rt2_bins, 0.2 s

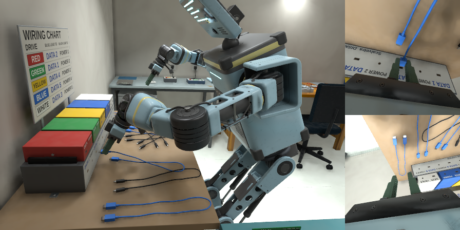R 454 -386 1011, 51 0 -86, -1 100 0, 28. L 613 157 859, 50 0 -87, 0 100 0, 16. Base. Camera 458 948 1288, -11 -93 -34, -99 10 5

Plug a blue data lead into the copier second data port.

0 128 128 128 128 128 128 190 132 129 129 128 128 128 255 128 128 128
